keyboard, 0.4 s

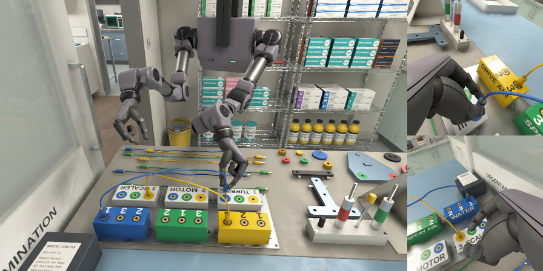R -198 365 638, 58 70 -41, -67 13 -73, 11, tips 15 28 124, 22 64 126, 5 44 74, -11 40 66, -27 38 60. L 73 455 532, -34 70 -62, -93 -17 32, 1, tips 13 -34 125, 21 -56 126, 5 -45 62, -12 -43 56, -28 -40 51. Base. Camera 537, 0 48 88, 100 -1 0

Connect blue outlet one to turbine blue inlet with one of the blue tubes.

L> f13 x1
